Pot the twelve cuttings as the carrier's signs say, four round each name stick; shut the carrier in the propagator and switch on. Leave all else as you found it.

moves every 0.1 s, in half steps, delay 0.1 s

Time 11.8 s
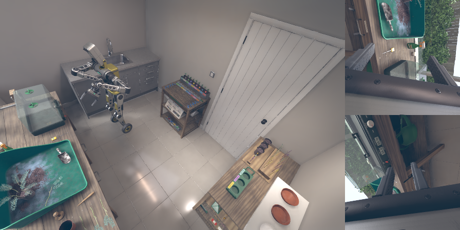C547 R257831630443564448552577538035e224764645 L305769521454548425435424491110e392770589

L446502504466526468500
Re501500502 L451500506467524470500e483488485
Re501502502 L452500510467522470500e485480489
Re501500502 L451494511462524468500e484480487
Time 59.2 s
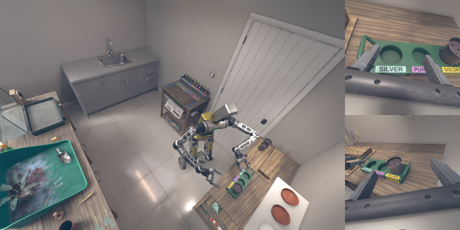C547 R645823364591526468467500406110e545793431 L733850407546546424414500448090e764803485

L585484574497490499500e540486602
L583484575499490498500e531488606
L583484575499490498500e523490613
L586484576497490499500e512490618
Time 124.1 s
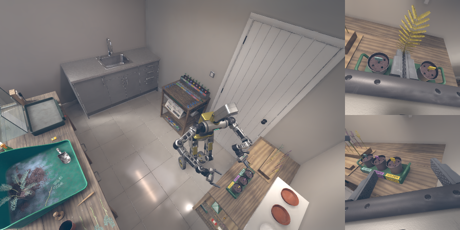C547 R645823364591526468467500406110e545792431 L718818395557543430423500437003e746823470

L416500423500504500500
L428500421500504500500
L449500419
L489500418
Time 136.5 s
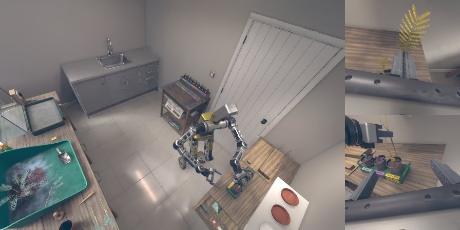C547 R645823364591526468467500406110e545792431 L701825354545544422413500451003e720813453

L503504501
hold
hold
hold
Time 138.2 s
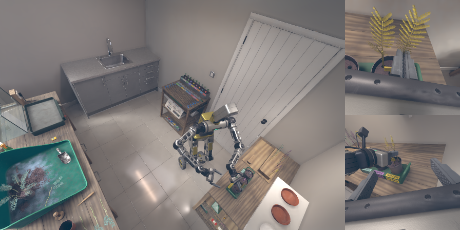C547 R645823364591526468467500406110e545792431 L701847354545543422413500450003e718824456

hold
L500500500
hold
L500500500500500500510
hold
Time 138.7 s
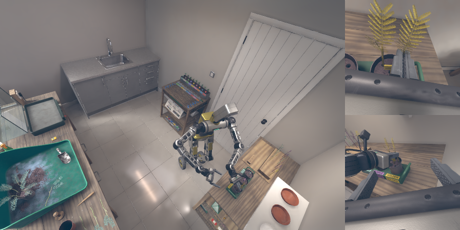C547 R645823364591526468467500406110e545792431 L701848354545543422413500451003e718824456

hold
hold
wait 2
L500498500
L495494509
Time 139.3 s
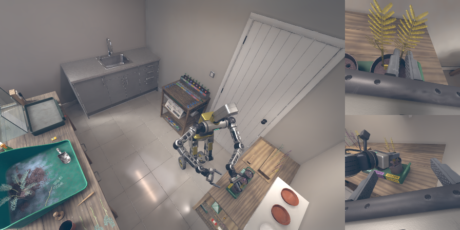C547 R645823364591526468467500406110e545792431 L701848354545543422413500451013e718824456

L489488521
L477478539
L468470556
L471466567
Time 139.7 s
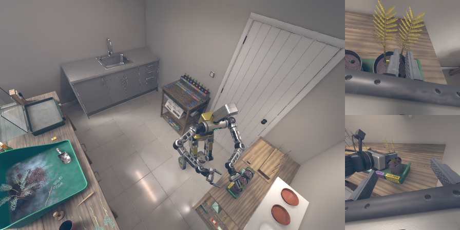C547 R645823364591526468467500406110e545792431 L698846359544543422413500451013e720825457

L482468574500498500500
L512476575500496500500
L542486574500492500500
L568494574500490500500
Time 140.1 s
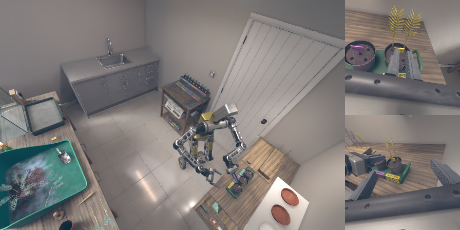C547 R645823364591526468467500406110e545792431 L695839374545543422413500450013e727826460

L581496574500490500500
L586498571500490500500
L586500571500490500500
L586500571500490500500
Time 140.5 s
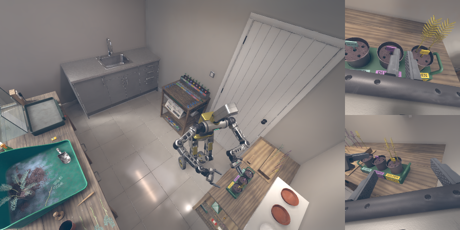C547 R645823364591526468467500406110e545792431 L711838390550543425417499444013e742828470

L586498571499490498500
L586500571501490497500
L586500571502490499500
L587502567500490500500
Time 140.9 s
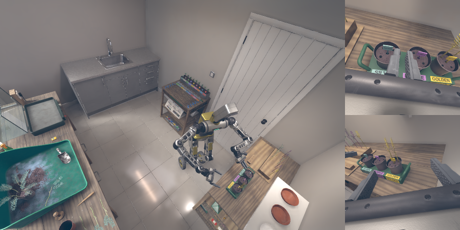C547 R645823364591526468467500406110e545792431 L729838405555542428421500439013e757828486

L590502564500490500500
L594502558500488500500
L597504554500488500500
L596506552500490500500
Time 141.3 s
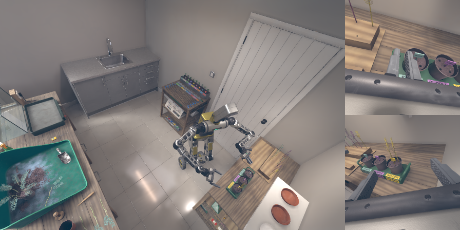C547 R645823364591526468467500406110e545792431 L749838419561542433426500433013e768823505

L596506552500490500500
L598504552500490500500
L600504551500490500500
L597504550500490500500
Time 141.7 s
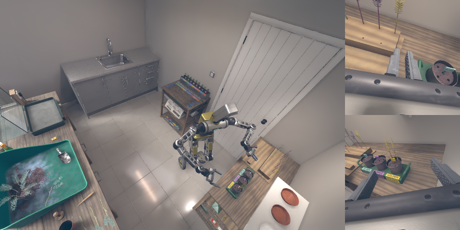C547 R645823364591526468467500406110e545792431 L769839430565542437431500428013e773814525

L597506550500490500500
L598506552500490500500
L598504552500490500500
L597506550500490500500
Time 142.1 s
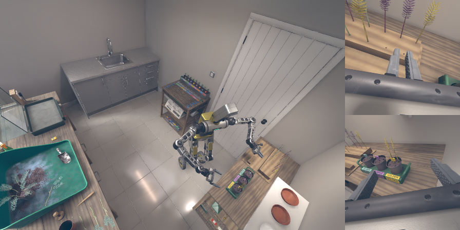C547 R645823364591526468467500406110e545792431 L791840440570542442436500423013e773803540

L596508548500490500500
L593512534502492499500
L586516517500494500500
L575522498500496500500
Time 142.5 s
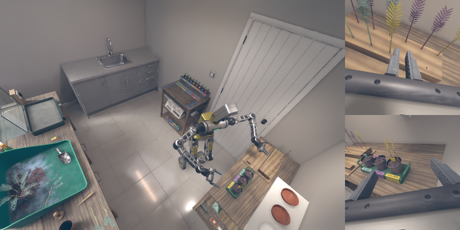C547 R645823364591526468467500406110e545792431 L811842450573542447442500419013e771796547

L562526484
L547522477500498500500
L534518478
L523512482
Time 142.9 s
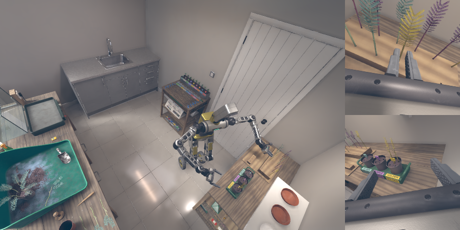C547 R645823364591526468467500406110e545792431 L825847448574543448443500418013e772800543

L516510487
L509506494
L504500499
hold
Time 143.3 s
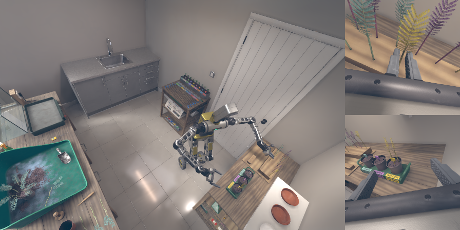C547 R645823364591526468467500406110e545792431 L829849445575542449444500417013e773804540

hold
L500502500500500500493
hold
hold
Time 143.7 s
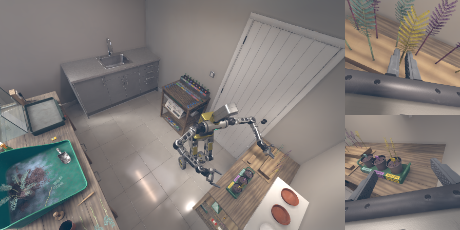C547 R645823364591526468467500406110e545792431 L829849445575542449444500417003e773804540

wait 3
L500498500
L500488500
L500472500
L500450500
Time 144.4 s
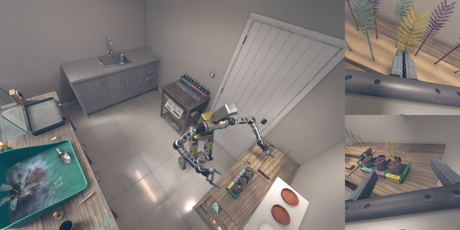C547 R646823364591526468467500406110e545792431 L829847445575542449444500417003e773803540

L500434500
L496420500
L488412496
L468414489500504500500
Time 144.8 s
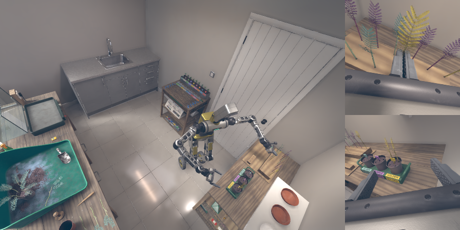C547 R645823364591526468467500406110e545792431 L829833445575542449444500417003e772800542

L445426481500506500500
L423448473500506500500
L406470464500508500500
L397490461500510500500
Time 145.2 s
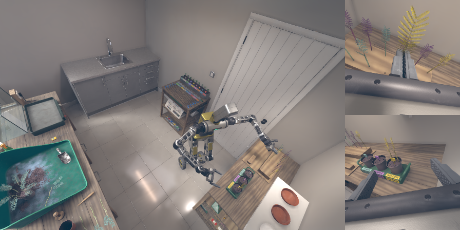C547 R645823364591526468467500406110e545792431 L815819440572543446440500420003e772798543

L395496462500510500500e508516465
L392500461500508500500e508522456
L392500461500508500500e507522441
L392502461501510502500e504528434
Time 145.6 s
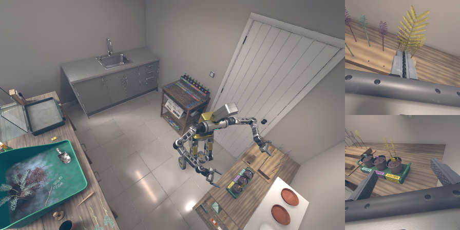C547 R645823364591526468467500406110e545792431 L792818432569542441435500424003e774802535

L393500463501510502500
L393500463500510500500
L392500461500510500500
L394502460500510500500
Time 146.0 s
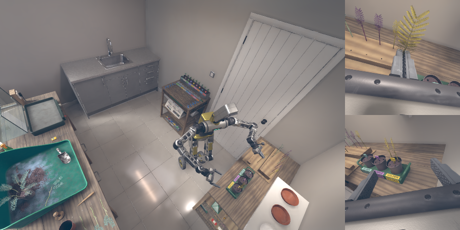C547 R645823364591526468467500406110e545793431 L769818424564543436430500429003e774809520

L394500460500508500500
L395500458502508499500
L397500451500508500500
L403502444501506502500
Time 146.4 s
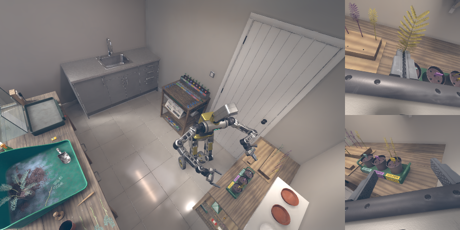C547 R645823364591526468467500406110e545793431 L746818415560543433425500434003e768814499

L407500438501504502500
L411500432500504500500
L413500427500504500500
L415500426500504500500
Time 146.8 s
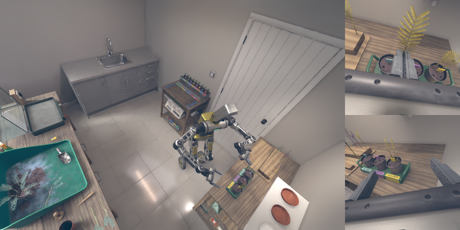C547 R645823364591526468467500406110e545793431 L726818402558544431423500436003e755816477

L415500426
L415500426500504500500
L416500428500504500500
L427500430498504501500
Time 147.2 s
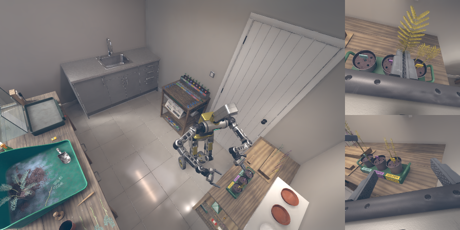C547 R645823364591526468467500406110e545793431 L708818386557544430422501437003e738815462

L446500435498504501500
L483502436
L515506440
L525524456
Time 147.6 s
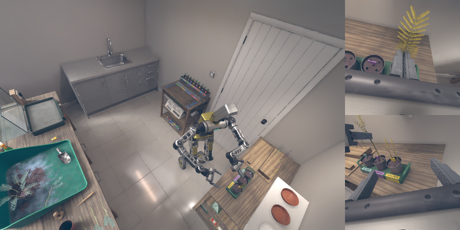C547 R645823364591526468467500406110e545793431 L699818372556543429421500438003e724812455

L520538475
L511538489
L505526496
L502514499
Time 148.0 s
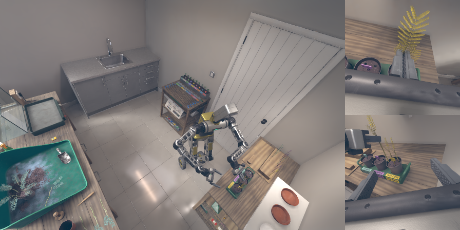C547 R645823364591526468467500406110e545793431 L702825367555543429421500439003e724814455

hold
hold
hold
L501508502
L501518502
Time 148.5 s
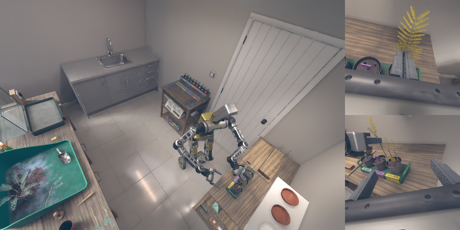C547 R645823364591526468467500406110e545793431 L703826367555543429421500439003e724815455

L498524501
L498526501
L500532500
L502540499
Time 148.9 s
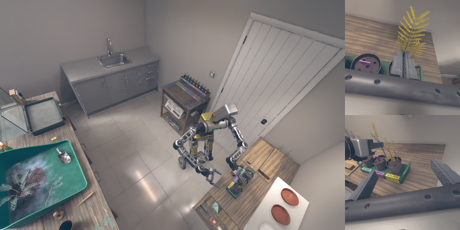C547 R645823364591526468467500406110e545793431 L702831367555543429421500439003e724817456

L500546500
L500550500
L500550500
L500546500
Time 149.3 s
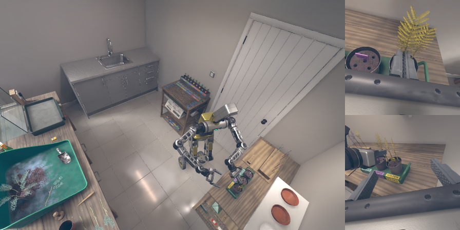C547 R645823364591526468467500406110e545793431 L703841367555543429421500439003e724821457

L498534501
L498522501
L500512500
hold
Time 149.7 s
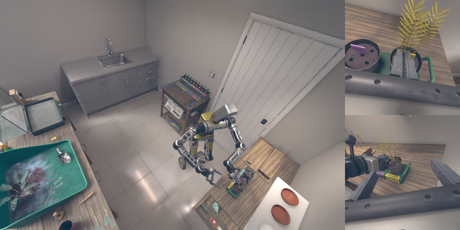C547 R645823364591526468467500406110e545793431 L702848367555543429421500439003e723825458

hold
hold
L500500500500500500510
hold
hold
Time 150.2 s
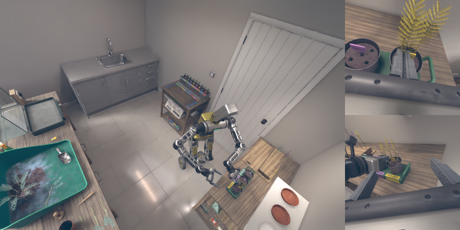C547 R645823364591526468467500406110e545793431 L703848367555543429421500439009e723825458

hold
hold
hold
L496496506
L489490515
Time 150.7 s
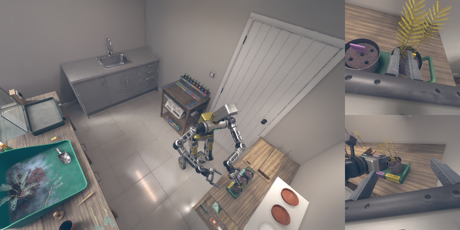C547 R645823364591526468467500406110e545793431 L703848367555543429421500439013e723825458

L482482531
L479476549
L497476563
L532484569500498500500
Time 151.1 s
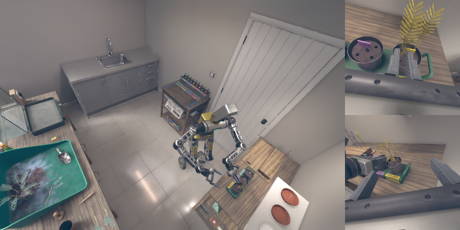C547 R645823364591526468467500406110e545793431 L699845374555543428421500439013e725825459

L563492572
L581498574500496500500
L588498575
L588498577499496498500
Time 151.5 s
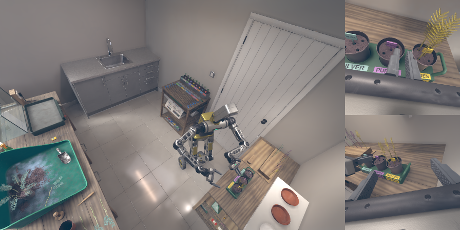C547 R645823364591526468467500406110e545793431 L710842389556543429421500438013e739827467

L590500576
L590500574500496500500
L591500574500494500500
L593498571500494500500
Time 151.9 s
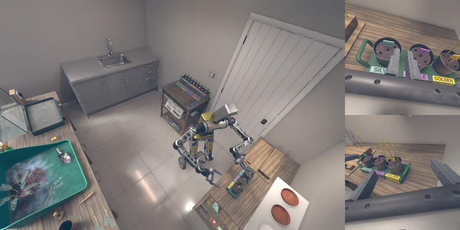C547 R645823364591526468467500406110e545793431 L729842405557543430423500437013e757826484

L596498568502492499500
L596500563500490500500
L599500560500488500500
L600500557500488500500
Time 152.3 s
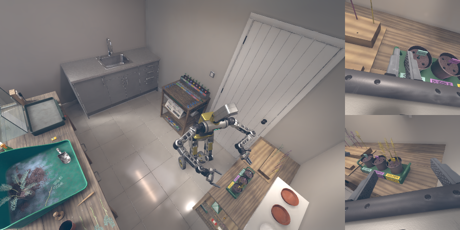C547 R645823364591526468467500406110e545793431 L749842420561543433426500432013e769821505

L602500557500488500500
L602500557499488498500
L602500557502486499500
L602498557500486500500
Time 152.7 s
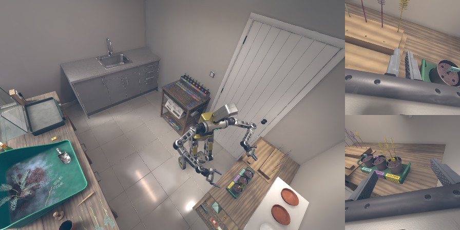C547 R645823364591526468467500406110e545793431 L771842432567542439432500426013e773812526

L602500557500488500500
L603500558500488500500
L600500557500488500500
L600500557500488500500
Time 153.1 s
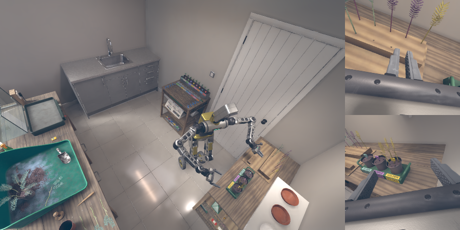C547 R645823364591526468467500406110e545793431 L793842444572542445440500420013e772802541

L600500557500488500500
L600500557500486500500
L600502551500488500500
L597508539500490500500
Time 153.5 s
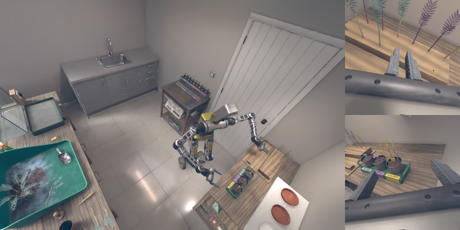C547 R645823364591526468467500406110e545793431 L815842456577542452447500415013e770794550

L590514520502492499500
L577522500
L563524486500498500500
L547522482
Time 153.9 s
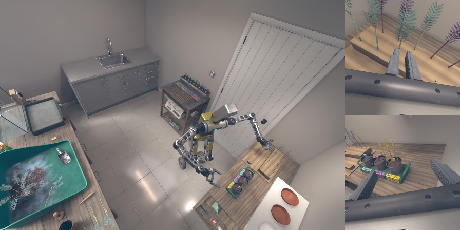C547 R645823364591526468467500406110e545793431 L834844461580542457452500412013e770795549

L533518480
L524514484
L515508490
hold
